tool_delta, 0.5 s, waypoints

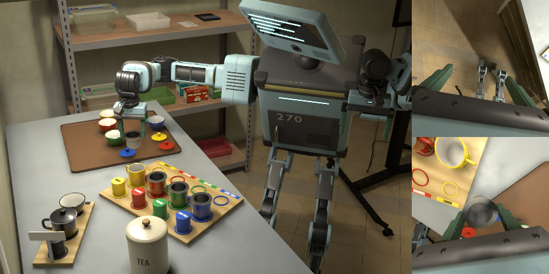R -268 749 1446, 0 100 1, -100 0 7, 67. L 457 597 1163, 0 100 0, -94 0 33, 110. Base. Camera 1654, 0 46 89, 100 0 0

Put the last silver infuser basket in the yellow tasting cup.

R623466504500501493490 L500500500 B500500500
